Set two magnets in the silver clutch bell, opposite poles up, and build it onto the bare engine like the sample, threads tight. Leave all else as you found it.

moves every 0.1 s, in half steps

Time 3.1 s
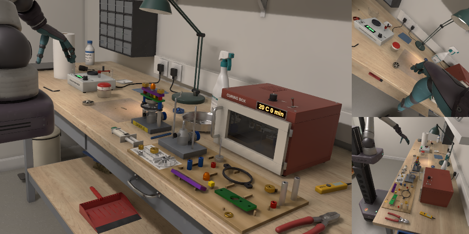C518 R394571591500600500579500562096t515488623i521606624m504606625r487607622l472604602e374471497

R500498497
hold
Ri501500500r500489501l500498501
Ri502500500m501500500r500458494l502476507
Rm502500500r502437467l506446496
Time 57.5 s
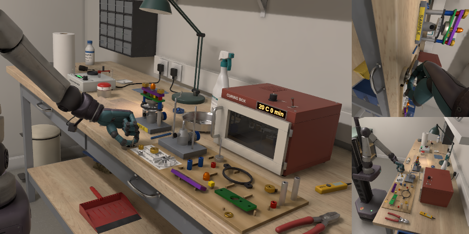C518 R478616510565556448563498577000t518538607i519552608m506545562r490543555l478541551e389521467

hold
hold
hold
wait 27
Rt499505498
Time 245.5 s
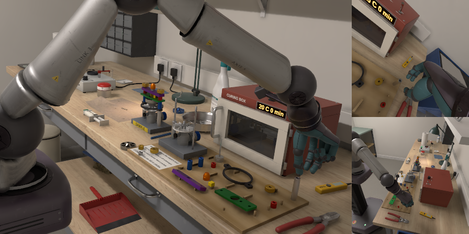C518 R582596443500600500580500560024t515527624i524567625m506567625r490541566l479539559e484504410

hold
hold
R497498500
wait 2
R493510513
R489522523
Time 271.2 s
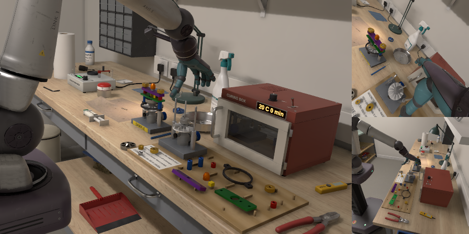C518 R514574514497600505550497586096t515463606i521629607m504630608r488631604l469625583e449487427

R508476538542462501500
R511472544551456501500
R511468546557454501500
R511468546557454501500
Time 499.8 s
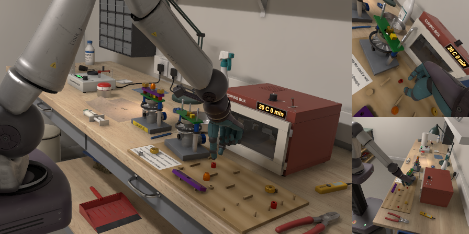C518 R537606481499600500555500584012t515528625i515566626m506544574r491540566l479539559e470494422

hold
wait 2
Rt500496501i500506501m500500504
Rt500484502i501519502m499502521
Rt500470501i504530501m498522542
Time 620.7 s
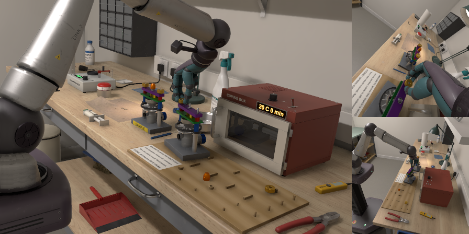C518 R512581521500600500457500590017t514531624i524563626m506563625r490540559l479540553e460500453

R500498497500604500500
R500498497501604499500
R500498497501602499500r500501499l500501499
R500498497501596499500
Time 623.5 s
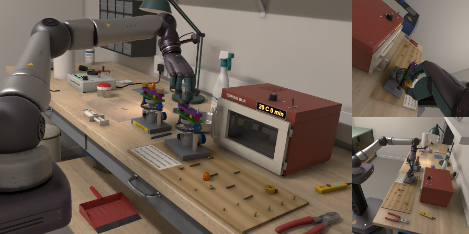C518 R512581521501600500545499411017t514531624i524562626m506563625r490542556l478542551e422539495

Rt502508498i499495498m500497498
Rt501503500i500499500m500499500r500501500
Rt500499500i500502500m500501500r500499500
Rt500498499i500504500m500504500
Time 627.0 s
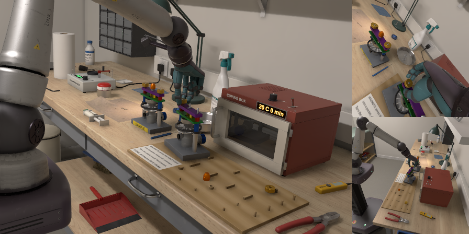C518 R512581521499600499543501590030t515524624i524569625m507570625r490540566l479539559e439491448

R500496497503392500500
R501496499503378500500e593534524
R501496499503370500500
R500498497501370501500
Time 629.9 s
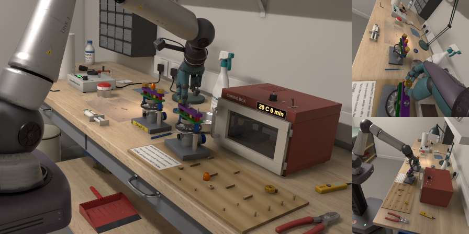C518 R512581521499600499499501600017t514529624i524561626m506562625r490543557l478541552e451495449

R500498494501596499500e425476487
R498498496501586499500
R500498497501576499500
R500498497501570499500
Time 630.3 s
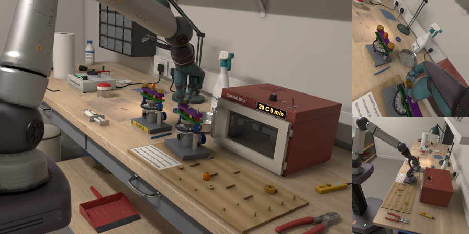C518 R512581521499600500544500590017t514530624i524561626m506562625r490543556l478541552e440491447

R500498497501562499500
R500498497500558500500
R500498497500554500500
R500498497500552500500
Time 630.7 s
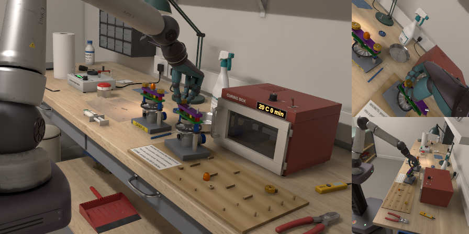C518 R512581521499600500570500571017t514530624i524561626m506562625r490543556l478541552e431492451

R500498497500550500500e434528553
R500498497499548499500
R500498497499548499500
R500498497499550499500
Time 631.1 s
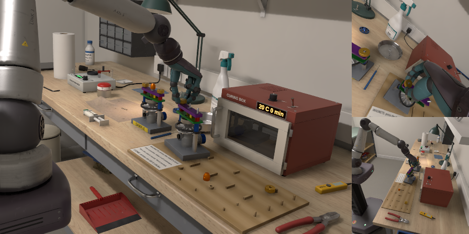C518 R512581521500600500587500550017t514529624i524561626m506562625r490543556l478541552e421497459

R500498497501554499500
R499498499501560499500
R499498499501572499500t503509498m500497499l500501499
R499498499500584500500
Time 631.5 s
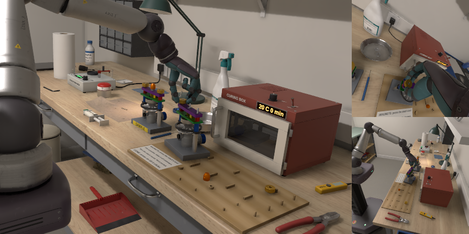C518 R512581521500600500598500518017t515529624i524561626m506562625r490543556l478542551e411507470

R499498499500598500500
R499498499500608500500
R499498499499616499500e518620589
R500498497499618499500
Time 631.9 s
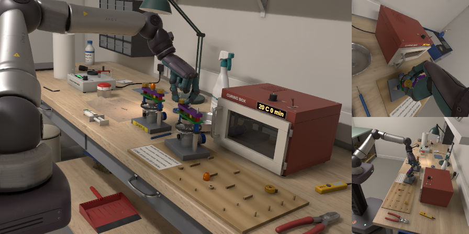C518 R512581521500600500592500460017t515529624i524561626m506562625r490543556l478542551e407524484

R500500497499618499500
R500500497500614500500
R500500497500602500500
R500498497501584501500e591540525
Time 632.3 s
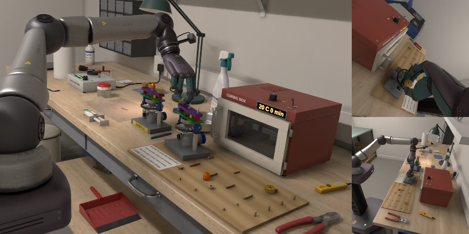C518 R512581521501600500558499419017t515530624i524561626m506562625r490543556l478542551e419537493

R500498497500556503500
Rt502506499i499495499
Rt501502500i500498500m500499500
Rt500499500i500501500m500501500
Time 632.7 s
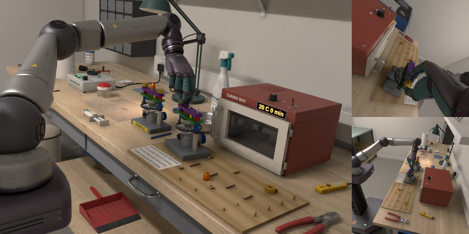C518 R512581521500600499537499407019t515529624i525562626m506563625r490543556l478542551e427540495

Rt500497500i500503500m500503500
Rt500495500i500505500m500505500
Rt500495500i499508499m500506500r500498503l500498503
Rt500498500i499505499m500504500r500499503l501497505
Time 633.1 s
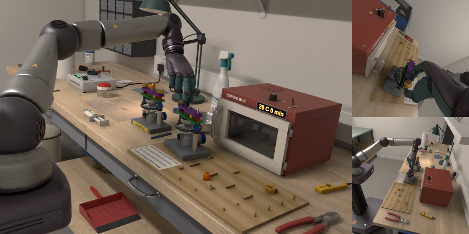C518 R512581521500600500537500407030t514524624i524569625m506569625r490542558l478541552e427540495

Rr500498506l500499503
Rr500499504l501499505
hold
Rr500500502l501499504
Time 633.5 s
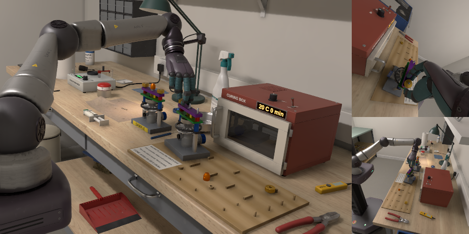C518 R512581521500600500537500407031t514524624i524570625m506570625r490541563l479539558e427540495

Rr500500502
Rr500500502
Rr500500502
hold
R500498497501496499500
R500498497501474499500
R498498496500446500500
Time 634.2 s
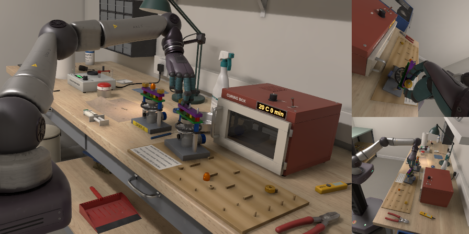C518 R512581521500600500540500408031t514524624i524570625m506570625r490541566l479539560e426540495

R498498496500412500500
R498498496500386500500e395444459
R498498496500370500500
R498498496500364497500
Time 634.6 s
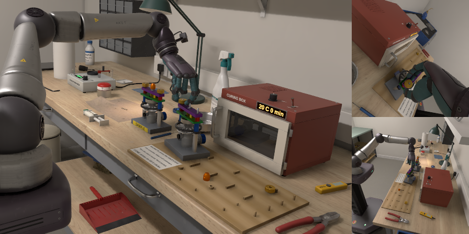C518 R512581522499600501582501442031t514524624i524570625m506570625r490541566l479539560e412531489

R498498496500364497500
R497500494501368496500
R498500496501380496500
R498500496501396496500
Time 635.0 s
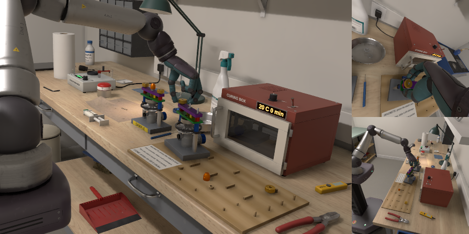C518 R512581521499600500599501511031t514524624i524570625m506570625r490541566l479539560e409511474

R498498496500412497500
R498496496501426499500
R499494499501434499500e574440424
R499496499501438499500
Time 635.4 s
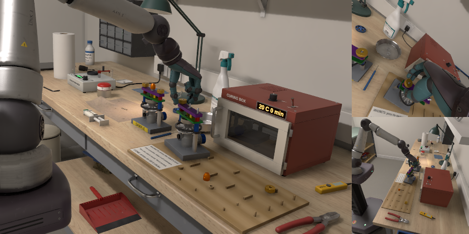C518 R512581521499600499585501553031t514524624i524570625m506570625r490541566l479539560e421497459

R499496499501440499500
R500496497503438500500
R500496494503436500500
R501494496503430500500
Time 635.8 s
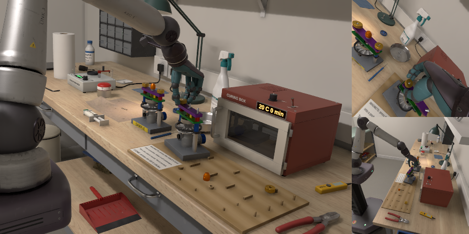C518 R512582521499600499566501575031t514524624i524570625m506570625r490541566l479539560e433492450

R500494497501420499500e570496472
R500494497501412499500
R500496497503412500500
R500496497503420500500t501505500i500496500m500495500
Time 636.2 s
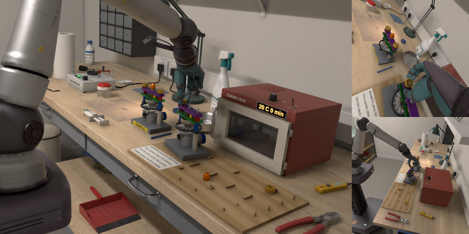C518 R512581521500600499522501597031t514524624i524570625m506570625r490541566l479539560e444492447

R500498497503442500500
R500498497i500496500m500495500
Rt500504500i500496500m500495500
Rt500504500i500496500m500495500
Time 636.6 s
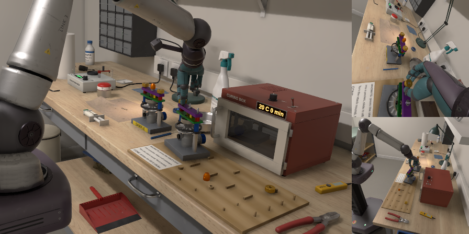C518 R512581521500600500498500600021t515529624i524565625m506564625r490541566l479539560e450493447

R500498497t500499500i500496500m500499500
Rt500501500i500499500m500498499
Rt500506498i500499499m500496498r500500499l500500499
Rt501510497i499497499m500495498r500500497l501500497
hold
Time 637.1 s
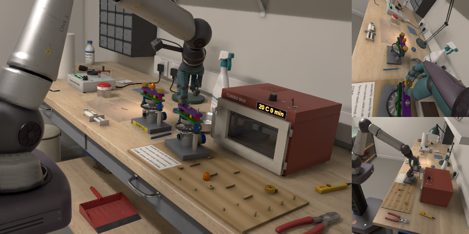C518 R512581521500600500497500600018t516530624i524563625m507563626r490541564l479539558e450493447

Rt500508498m500495498r500500497l501501497
Rr500500497l501500497
Rl500500498
Rr500500497l500500498
hold
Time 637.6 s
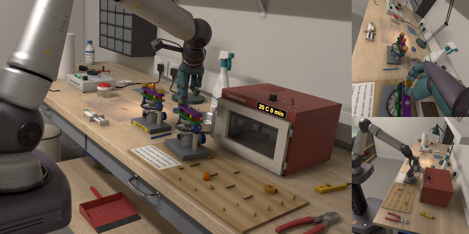C518 R512581521500600500497500600018t515530624i523563625m507563626r490540559l479539554e450493447

R500498497500502500500r500501497l500501498
R500498497500520500500
R500498497500540500500
R498498496500558500500m499495498r500501499l500501499
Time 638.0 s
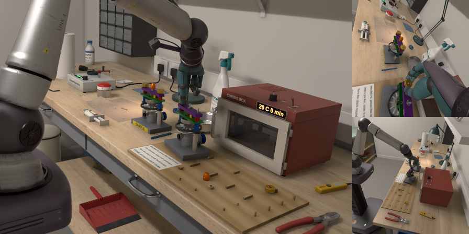C518 R512581521500600500510500600018t515530624i523563625m507563625r490541557l479540552e448493447

R500498497500570500500e443488499
R500498497500572500500
R500498497501570499500r499501499l500501499
R500498497501566499500
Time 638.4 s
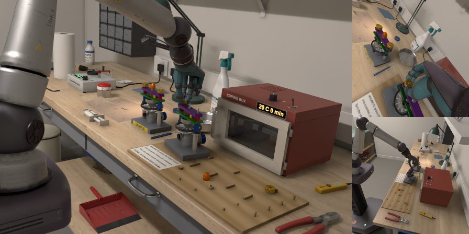C518 R512581521500600500546500589018t515530624i523563625m506563625r490542556l478542551e440491447

R500498497501560499500t502507499m500496499
R500498497500556500500t501505499i500498499l501500501
R500498497500552500500r500500501l501499501
R500498497500550500500r500500502
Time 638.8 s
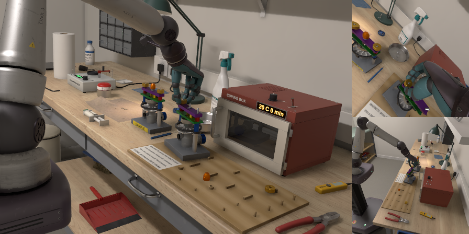C518 R512581521500600500571500570018t515530624i524563625m506563626r490543557l478541552e431492451

R500498497500548500500l500499501
R500498497500548500500e434534556
R500498497500548500500
R499498499500552500500
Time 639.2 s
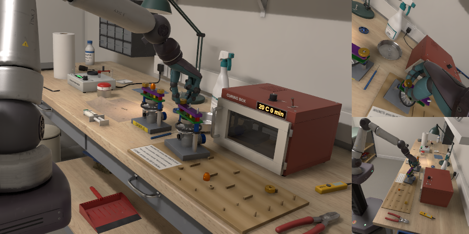C518 R512581521499600500585501552018t514530624i524563625m506562626r490543558l478541553e421497459

R499498499500554497500
R500498497500562497500
R500498497500570500500t503506499r500499500
R500498497500584500500
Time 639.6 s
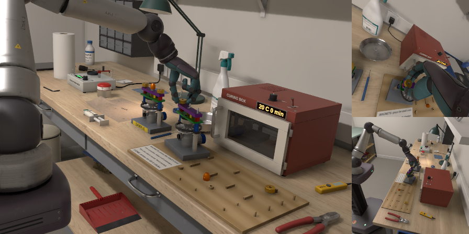C518 R512581521500600500599500517018t515530624i524563625m506562626r490542558l478541553e411507470

R499498499500594500500
R499498499499594499500
R499498499500584497500t502508498i499497499
R500498497500558497500r500501499l501501500
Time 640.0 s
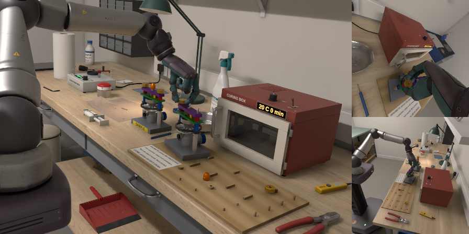C518 R512581521500600500596500473018t514530624i524563625m506563626r490542558l478541553e407522483

R500498497500532500500t502507498
Rt501502500i500499500m500499500r500500499l500500499
Rt501498500i500501500m500502500r500499501l500499500
Rt501496500i500503500m500504500r500499501
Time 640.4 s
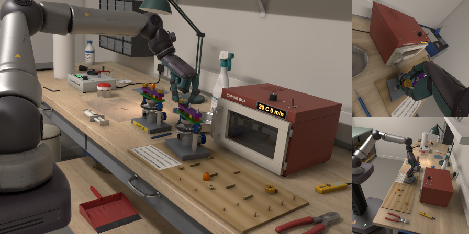C518 R512581521500600500592500460021t514528624i524564625m506563626r490542558l478541552e408526485

Rt501495500i500505500m500506500
Rt501496500i500505500m500506500r500499503l500500503
Ri500502500r500498503l500499503
Rr500498503
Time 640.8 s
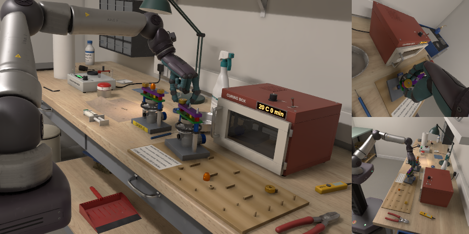C518 R512581521500600500592500460030t515524624i524569625m506569626r490540561l478540555e408526485

Rr500499503l500500502
Rl501500502
Ri500501500r500500502
Rr500500502l501500502
hold
Rr500501501l500500502
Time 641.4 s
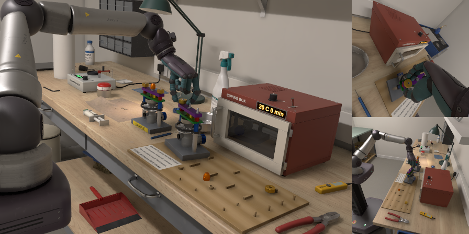C518 R512581521500600500592500460031t515524624i524570625m506570626r490540565l479539559e408526485

Rr500501501
R500498497500496500500
R500498497500472500500e490482485
R501498499500444500500
R501498499501412499500
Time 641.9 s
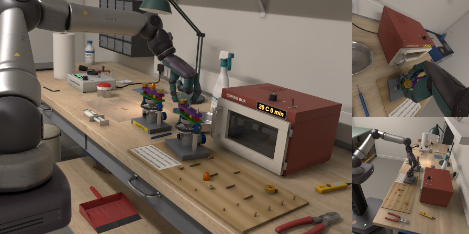C518 R512581521500600500597500477031t515524624i524570625m506570626r490540566l478539559e407523483

R500498497503394500500
R498498496501394499500
R498498496501402499500
R499498499501416499500
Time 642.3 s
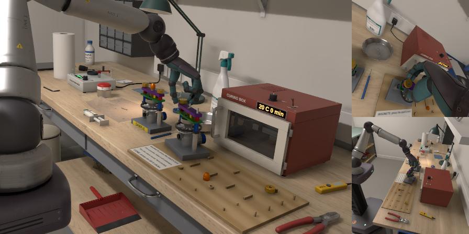C518 R512581521499600500594501533031t515524624i524570625m506570626r490540566l478539559e413505468

R499498499501426499500
R499496499501434499500
R498496496501436499500e574456433
R500494497501436499500
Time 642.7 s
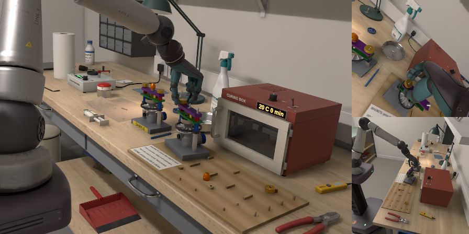C518 R512582521499600499576501565031t515524624i524570625m506570626r490540566l478539559e426495456

R500496497501436499500
R500496497501442499500
R500494497503450500500t500505500i500496500m500494499
R500494497503464500500
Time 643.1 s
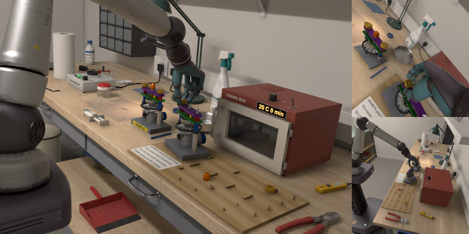C518 R512581521500600500553500585026t515526624i524568625m506567625r490540566l478539559e436491448

R500496497t500505500i500496500m500494500
Rt500504500i500496500m500495500
R500498497500498500500t500499500i500496500m500495500
Ri500496500m500499500
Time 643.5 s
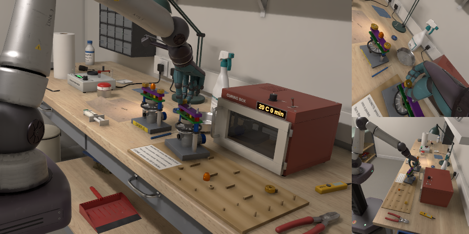C518 R512581521500600500547500588020t515528625i524563625m506562626r490540566l478539559e439491447

Ri500496501
Rt500506499i499499500m500497499
Rt501514497i499496498m500493497r500500498l501500498
Rt502519495i499493497m500491496r500500497
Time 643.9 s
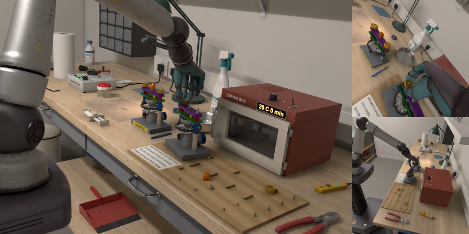C518 R512581521500600500548500588017t515530624i524562625m506561625r490540565l479539558e439491447

R498498496500502500500t501514496i499494498m500493497r500500497l501500497
R500498497500510500500r500500497
R500498497500522500500r500500497l500500498
R500498497500534500500r500500497l500500498
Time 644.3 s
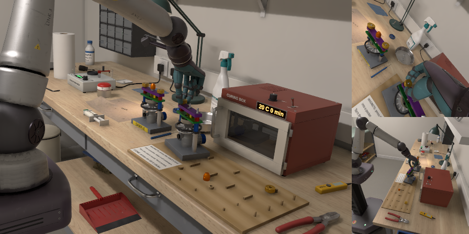C518 R512581521500600500553500585017t515530624i524562625m507561625r490540561l479540555e438491447

R500498497500542500500
R500498497500548500500m499492497r500501497l500501498
R500498497500548500500t503514496i499494498l500501498
R500498497501544499500t504516495i499493497m499490496r500501498l500501498
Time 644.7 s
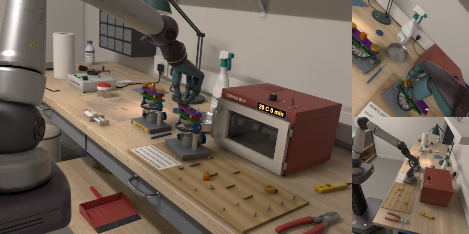C518 R512581521499600500573501569016t513530624i524562625m506562625r490541558l479541553e431492451

R500498497501536499500t505518494i499492497m500489495r500501498l500501498
R500496497501524499500
Rt504514496i499494498m500491496
Rt501505499i499498500m499497499r500500501l500500501
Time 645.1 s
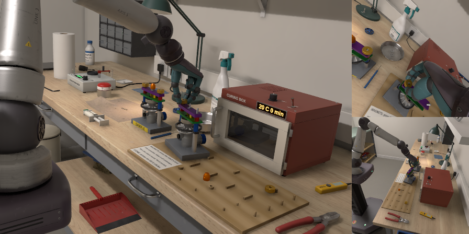C518 R512581521500600501581500559016t513530624i525561625m507562625r490541556l478541551e425494455

Rt500499500i500501500m499501500
Rt500497500i500503500m499503500
Rt501495500i500505500m500505500
Rt502495500i499507500m500507500r500500503l500500502
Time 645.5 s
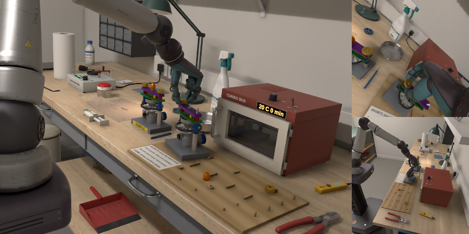C518 R512581521500600501581500558025t513526624i524566625m506566626r491541558l478541552e425495456

Rt502497500i499504500m500504500r500499504l501497503
Rl501498504
Rl500500502
Rr500500502l500500502
Rl500499503
